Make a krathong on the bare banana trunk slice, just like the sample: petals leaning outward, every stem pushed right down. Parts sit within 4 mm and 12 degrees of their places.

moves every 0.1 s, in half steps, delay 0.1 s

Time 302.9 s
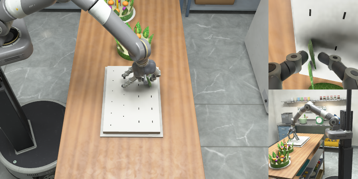C553 R524802498518596520402519500016t500479676i530622659m500518678r470621660e436680516

Rt500505500m500494500
Rt500505500m500494500
Rt500505500m500494500
Rt500499500m500498500
Rt500502499i500502498m500495498r500503497
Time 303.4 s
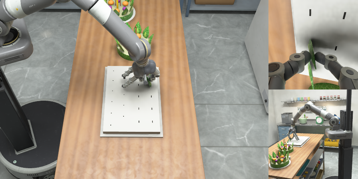C553 R524802498518596520402519500004t500484676i530622660m500512679r470621660e436680516

Rt500505497i500499500m500491495r500500499
Rt500509496i500495504m500488494r500496504
Rt500508497i500493506m500489495r500493505
R500492500t500508497i500494504r500493505
R500482500i500496503r500492505
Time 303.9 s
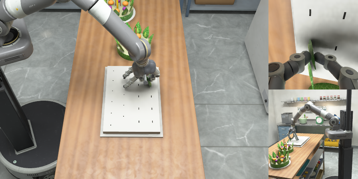C553 R524802498518596520402519500002t500484675i530613667m500510678r470614666e435680516

R498470499i500496503r500492505
R497462501i500494504r500492505
R499466502i500497502r500492505
R502478501
R502488501i500499500r500496502
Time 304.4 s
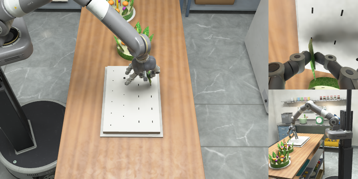C553 R524794498518596520402519501002t500484675i530607671m500510678r470602673e433676517

hold
hold
Ri500495502r500498501
Ri500494503r500497501
R500490500i500494503
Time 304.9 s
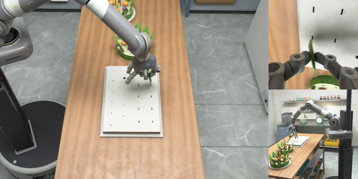C553 R524793498518596520402519500002t500484675i530603673m500510678r470599675e433676517

R500476500i500494503r500498501
R499456502500498500500r500498501
R495440506500494500500
R489432519500484500500
R481438537500470500500
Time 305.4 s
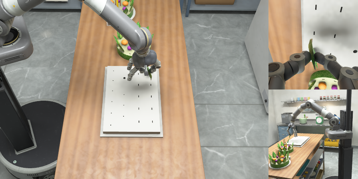C553 R523782499518596521402519497002t500484675i530596676m500510678r470595676e429670519

R474454558500454500500
R466472575502440501500
R461492588502432501500e488486503
R459508591500430500500e492492507
R459518591500430500500e501500513
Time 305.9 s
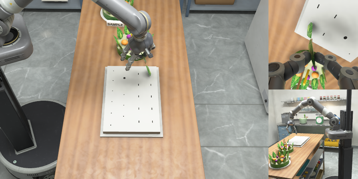C553 R514774518506596527416520449002t500485675i530596676m500510678r470595676e424664521

R459526591501430503500e508506517
R461536586501434503500
R465540578502440501500
R470540566502452501500
R478536549500464500500
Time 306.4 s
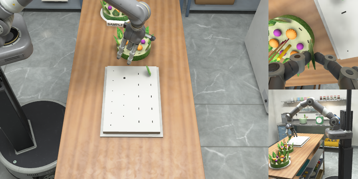C553 R503783541489596526462520410002t500484675i530596676m500510678r470595676e426666526

R487530529500476500500
R493520515502488501500
R498510504
hold
R500500500
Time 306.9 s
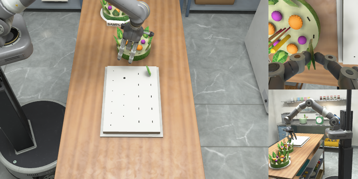C553 R500789547484596524476520405002t500485675i530596676m500510678r470595676e428669528

hold
R500500500
R500508500498500499500
R500516500
R500520500
R501518498
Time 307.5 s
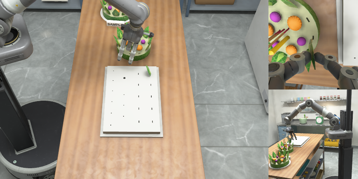C553 R500791547485596524476519405002t500485675i530596676m500510678r470595676e429670528

R499514497501500498500
R498512499
R499512502
R499514502
R500516500
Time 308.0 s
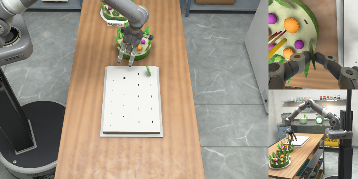C553 R500794547485596524476520405002t500485675i530596676m500510678r470595676e430671528

R500518500
R500518500
R500516500
R500510500
hold
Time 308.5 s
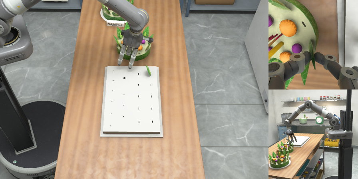C553 R500800547485596524476520405002t500485675i530596676m500510678r470595676e432674528

hold
Rt500506498i500499500m500492497
Rt500502499m500497499
Rt500499500i500501500m500501500
R500500500t500498500i500501500m500502500
Rt500497500m500503500
Rt500495500m500504500
Rt500490500i500514492m500511500r500514492
Rt500493500i500520488r500522487
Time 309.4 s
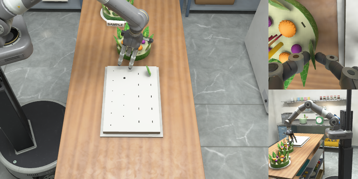C553 R500800547485596524476520405011t500480676i530596676m500515678r470595676e432674528

Ri500522486m500507500r500523485
Ri500515489r500515489
Ri500509492r500509493
Ri500504496r500506495
R500496500i500505496
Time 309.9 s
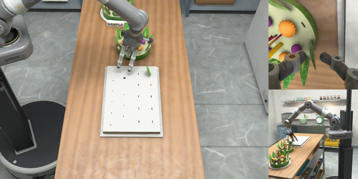C553 R500800547485596524476520405025t500474676i530619662m500523678r470622659e432674528

R499490497
R498482495500502500500
R502472486500510500500i500504496
R508466477500520500500
R517466466500536500500i500503497
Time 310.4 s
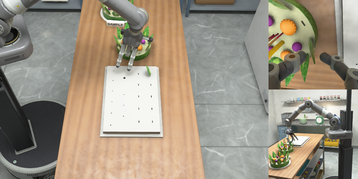C553 R501795544487596525471520406025t500474676i530622659m500523678r470624657e429670527

R526468457499552502500i500504496
R532472449499562502500
R535478448500566500500e489488486
R535482448500568500500i500503497
R535484448500570500500
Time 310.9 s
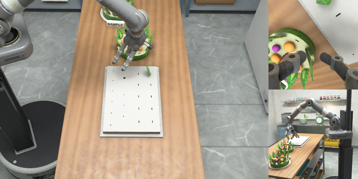C553 R509787532500596528426519435025t500474676i530622660m500523678r470624657e426667524

R534488449498568499500
R533494451498566499500
R530502457500558500500i500503497
R525508465500548500500
R516512479498530499500
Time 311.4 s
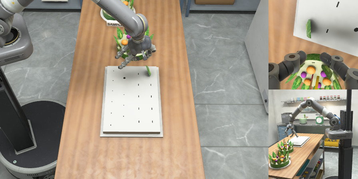C553 R518786519515596523402518489025t500474676i530620661m500523678r470624657e427668527

R507512490499514497500i500503497
R502508495
R500504496500502500500i500503497
Ri500503497
R499500502i500506494
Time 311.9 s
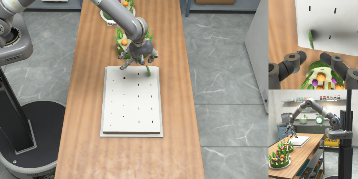C553 R520788516518596521402519500025t500474676i530618663m500523678r470624657e428669527

hold
hold
R502506501
R504516502
R508530501
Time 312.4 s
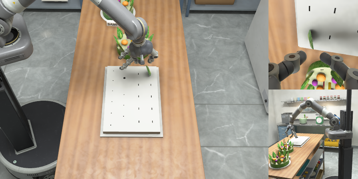C553 R520789516518596521402519500025t500474676i530619662m500523678r470624657e428670527

R511540500
R513544499
R513542501
R508532501
R506520501
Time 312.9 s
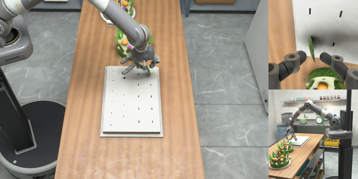C553 R523800517518596521402518500025t500474676i530619662m500523678r470624657e434677527

R503510499
R500504500
R500502500
hold
Rt500504500m500495500
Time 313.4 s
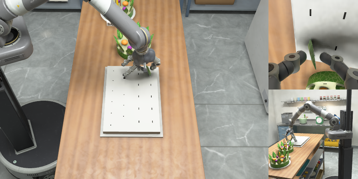C553 R524802517518596521402519500025t500474676i530619662m500523678r470624657e434678526

hold
Rt500504500m500495500
Rt500504500m500495500
Rt500504500m500495500
Rt500504500m500495500
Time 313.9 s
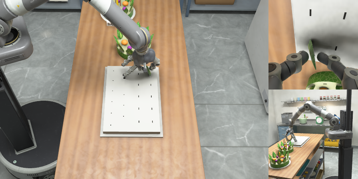C553 R524802517518596521402519500013t500480676i530619662m500516678r470624657e434678526

Rt500504500m500495500
Rt500504500m500495500
Rt500504500m500495500
Rt500499500m500499499
Rt500502499i500505496m500495497r500499501
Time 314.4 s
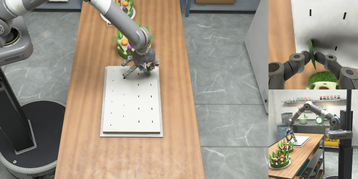C553 R524802517518596521402519500005t500483676i530619662m500512679r470624657e434678526

Rt500505498i500502499m500491496r500493506
Rt500508497i500496503m500489495
Ri500492506r500492506
R500494500i500492506r500492506
R500486500i500492506r500492506
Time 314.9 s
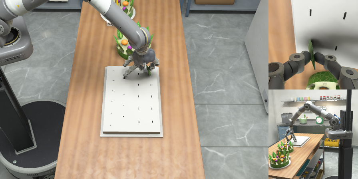C553 R524802517518596521402519500002t500484675i530614666m500510677r470615664e434678526

R498476499i500492505r500492505
R497466501i500492505m500490496r500492505
R499464502r500492505
R500472500i500494503r500492505
R500482500i500495503r500492504
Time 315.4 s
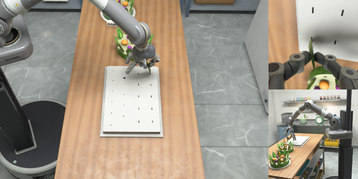C553 R524794517518596521402519500002t500484675i530604672m500510677r470603672e432674527

R500492500e496494494
Ri500496502r500496502
Ri500498501r500496501
hold
R501496503500496500500i500499500r500498501
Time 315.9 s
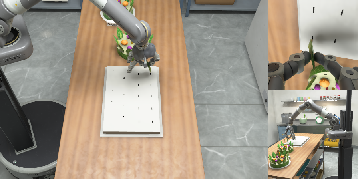C553 R524793516518596521402519500002t500484675i530599675m500510677r470594676e431673526

R500488504500492500500
R497482512500478500500
R494478524500458500500i500497501
R494478532501442498500
R494482537501432498500
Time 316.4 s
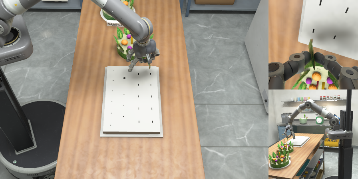C553 R523788522512596525406519471002t500484675i530596676m500510677r470595676e431673524

R493486539500428500500
R493490541500428500500
R492492542503426499500
R493494541503426499500
R493496541500428500500
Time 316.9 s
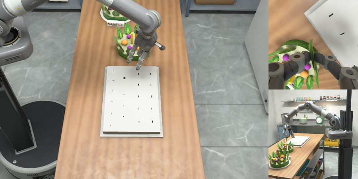C553 R520785533494596528448521417002t500484675i530595676m500510677r470595677e435678523

R493498541500428500500
R492500542502428501500
R492502542502428501500
R493506541502430501500
R492512538502436501500
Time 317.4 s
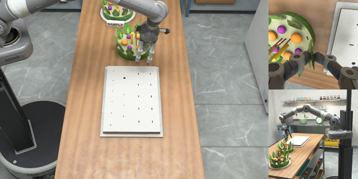C553 R518785544478596518513521403002t500484675i530595676m500510677r470594677e439688528

R493516530502450501500
R496516518500470500500
R497512507499488502500
R498506504500496500500
hold
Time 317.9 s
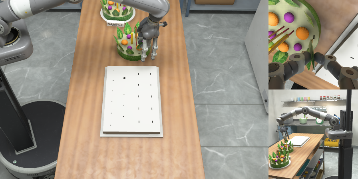C553 R516789548473596512538522410002t500484675i530595676m500510677r470594677e441692531

hold
hold
R501506498
R501514498501502503500
R501520498
R501520498t500508497m500491497
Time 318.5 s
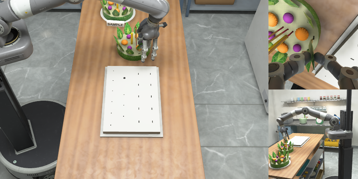C553 R517791548472595512537522410002t500484675i530595676m500510677r470594677e442695531

R498514499
R498512499
R500512500
R500514500
R500514500
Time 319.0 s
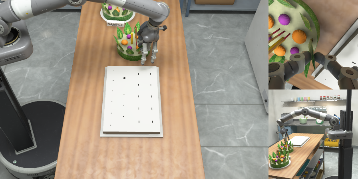C553 R516795548472595512537522410002t500485675i530595676m500511678r470594677e443696531

R500516500
R500518500
R500518500
hold
R500504500
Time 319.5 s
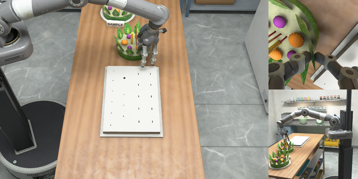C553 R516800548472595512537522410002t500485675i530595676m500511678r470594677e444699531

hold
hold
R499500502t500505498m500493497
Rt500502499m500497499
Rt500499500m500501500
R500500500t500498500m500502500
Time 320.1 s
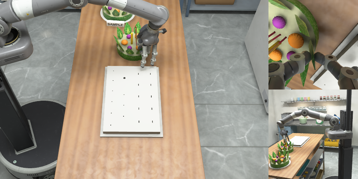C553 R516800548473595512537522410003t500484675i530595676m500511678r470594677e444698531

Rt500497500m500503500
Rt500495500m500504500
Rt500490500i500514492m500510500r500515492
Rt500493500i500517491r500517491
Ri500517490m500507500r500517490
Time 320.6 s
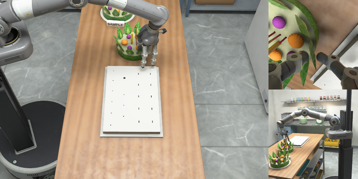C553 R516800548472595512537522410021t500476676i530605671m500520678r470606671e444698531

Ri500515490r500516489
R500498500i500513490r500513490
Ri500510492r500510492
R500496500
R501490498r500503497
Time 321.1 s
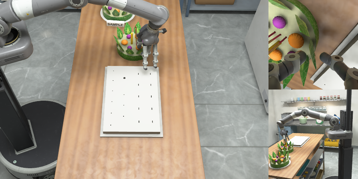C553 R517799548473595512537522410025t500474676i530623658m500523678r470623659e444698531

R499480497
R495462496i500501499
R490446493499500497500r500503497e483452490
R477430492498500495500
R462420492497502492500t500495500m500505500
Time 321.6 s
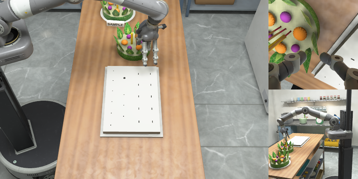C553 R514788547475596512537521410025t500474676i530624657m500523678r470621660e439687529

R449418492494502489500t500487500m500513500
R439424494492502488500t500484500m500516500
R434434495492502488500t500487500
R436444495492500488500
R444460497493500490500
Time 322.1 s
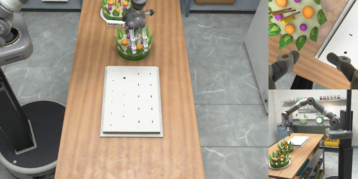C553 R498768545487599507538511408057t500459676i530624657m500539678r470622660e418658530

R455478497494500493500
R474498499497500497500
R487508499498500499500r500504496
R496508498
R500502500500500500500
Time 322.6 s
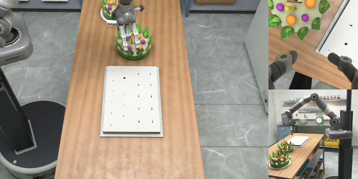C553 R492767544492600504538507408059t500458676i530624657m500540678r470622660e411652530

Rr500503497
hold
hold
hold
Rr500503497
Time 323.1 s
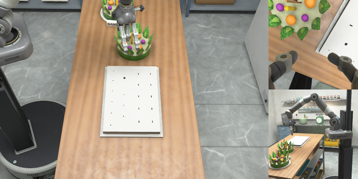C553 R492767544492600504538507408059t500458676i530624657m500540678r470621660e411652530

hold
hold
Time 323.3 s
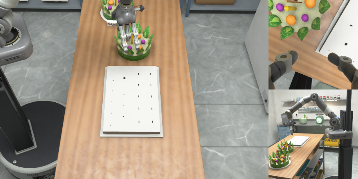C553 R492767544492600504538507408059t500458676i530624657m500540678r470620661e411652530

Rr500503497
hold
Rr500503497
Rr500503497
Rr500503497
Rr500503497
hold
Rr500505496
hold
hold
Rr500505496
Rr500504496
hold
Rr500504496
Rr500503497
hold
hold
Rr500503497
hold
Rr500503497
Rr500503497
Rr500503497
Rr500503497
hold
Rr500505496
hold
hold
Rr500505496
Rr500504496
hold
Rr500504496
Rr500503497
hold
hold
Rr500503497
hold
Rr500503497
Rr500503497
Rr500503497
Rr500503497
hold
Rr500505496
hold
hold
Rr500505496
Rr500504496
hold
Rr500504496
Rr500503497
hold
hold
Rr500503497
hold
Rr500503497
Rr500503497
Rr500506494
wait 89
done
